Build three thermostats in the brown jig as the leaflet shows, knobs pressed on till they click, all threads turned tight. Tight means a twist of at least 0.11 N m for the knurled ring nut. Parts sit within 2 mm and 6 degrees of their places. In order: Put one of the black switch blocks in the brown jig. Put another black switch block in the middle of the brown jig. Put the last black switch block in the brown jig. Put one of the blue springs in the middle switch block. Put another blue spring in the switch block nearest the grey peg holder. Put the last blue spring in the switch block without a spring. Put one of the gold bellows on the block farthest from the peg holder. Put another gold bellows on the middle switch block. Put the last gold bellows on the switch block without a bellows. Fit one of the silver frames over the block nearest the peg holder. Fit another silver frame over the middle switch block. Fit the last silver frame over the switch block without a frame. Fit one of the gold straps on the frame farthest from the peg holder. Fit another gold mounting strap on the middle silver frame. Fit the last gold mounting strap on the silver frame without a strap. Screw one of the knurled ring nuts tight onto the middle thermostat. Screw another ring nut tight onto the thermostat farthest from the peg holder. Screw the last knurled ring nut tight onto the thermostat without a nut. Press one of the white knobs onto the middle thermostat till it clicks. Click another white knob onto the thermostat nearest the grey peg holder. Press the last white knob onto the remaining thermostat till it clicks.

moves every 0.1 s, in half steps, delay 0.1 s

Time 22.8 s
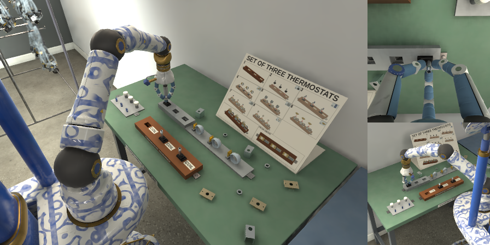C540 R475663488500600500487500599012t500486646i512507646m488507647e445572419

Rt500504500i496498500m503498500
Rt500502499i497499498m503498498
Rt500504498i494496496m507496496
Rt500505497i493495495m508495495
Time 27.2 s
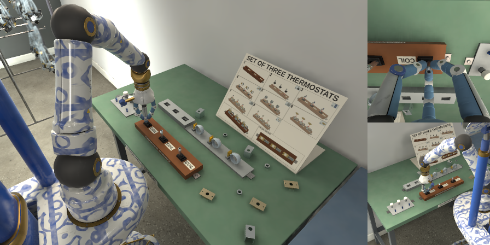C540 R456664451498600497485503599011t500486646i512507646m489507646e436550395

Ri501501500m498501500
Rt500499500i501501500m498501500
Rt500499501m498501501
Rt500499501
R500496500i501501501
R500482500t500499500
R497466503500498500500t500497500i503502500m498501500
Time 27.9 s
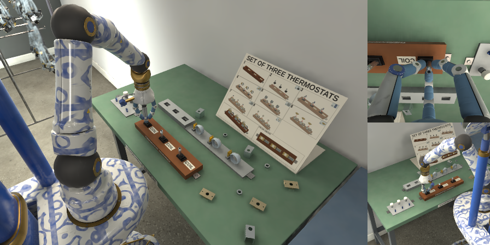C540 R456663451498600497485503599015t500485647i513508647m486508647e435549394

R484458515500490500500e485492490
R467462532500482500500i502501500m498501500
R450486552501474498500
R441510562503468500500
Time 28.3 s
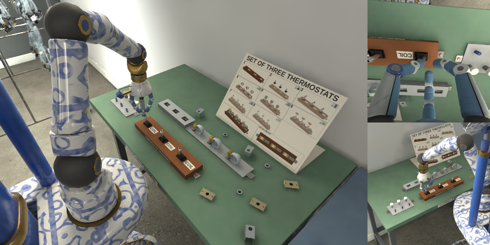C540 R452655456499600497476502597020t500482647i516509646m485509647e432549394

R435524568503464500500
R435528566503464500500
R439528561503468500500
R444528555504470501500
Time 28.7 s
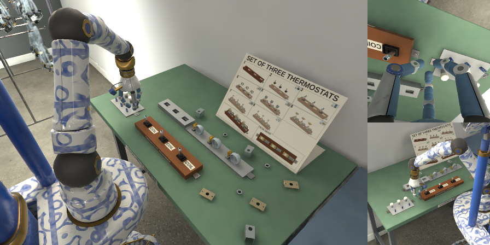C540 R438660470500600498451502587021t500482647i516509647m484509647e429556405

R460526540504478501500
R476522524503486500500
R491512511
R497504503
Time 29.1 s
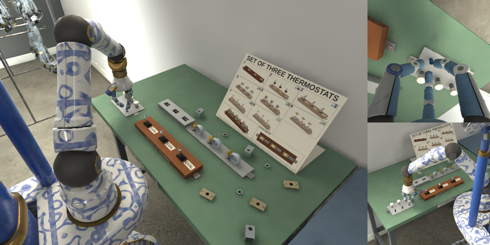C540 R430665478500600499439500579021t500482647i516509647m484509647e428560410

R500500500
hold
R500500500
R499508502
R497516503t500502500i498499500m502499500
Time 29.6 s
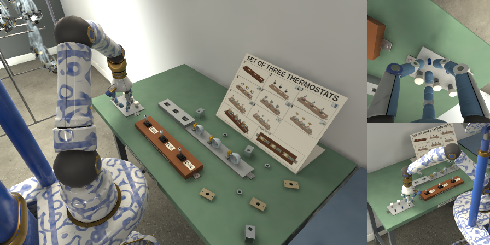C540 R430666478500600500439500579021t500482647i516509647m484509647e428561410

R497516503t500503499i496498498m504497498
R500514500t500502500i498499500m502499500
R501514498t500502499i497498499m503498499
R500512500t500500501i500500501m499500501
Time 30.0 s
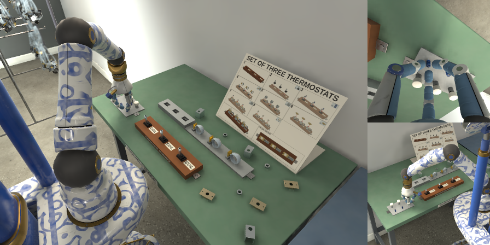C540 R430670479500600500439500579015t500484646i514508646m487508646e428562412

R500506500
hold
hold
Rt500504500i498498500m503499500
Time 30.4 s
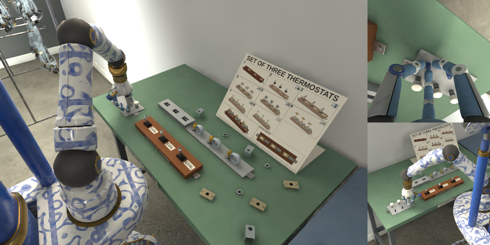C540 R430671479500600500439500579016t500484647i513508647m486507647e428563412

Rt500506500i496497500m505498500
Ri495497500
R500500500t500503498i496498498m504498498
Rt500505497i494497496m506496496
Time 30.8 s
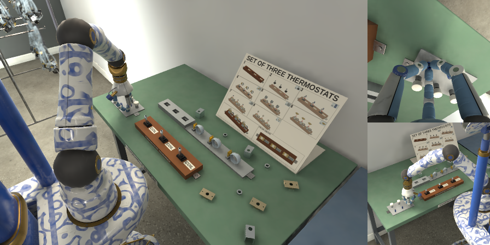C540 R430671479500600500439500579007t500489647i510506647m490506647e428563412

hold
hold
R504480493i495498498m505498498
R509462481
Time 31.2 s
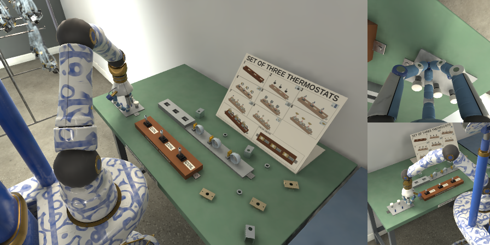C540 R430669478500600500439500579006t500490646i510505646m490505646e428562411

R525460453503498503500
R539468425e514448432
R547474409503500503500e515448425
R551478404503500503500e519452421
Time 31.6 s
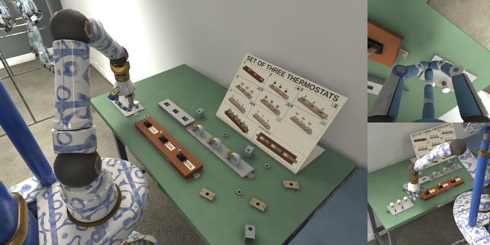C540 R437662464498600503439497579006t500490646i510506646m490506646e431552398

R557478404505500504500
R560478406505500504500
R566478409503500503500
R572478414503500503500
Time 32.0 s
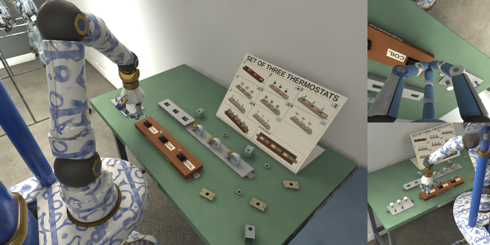C540 R450658444495600507439491579006t500490646i510506646m490506646e435543381

R580478424503500503500
R586478432505500504500
R592478437505500504500
R588486444503500503500
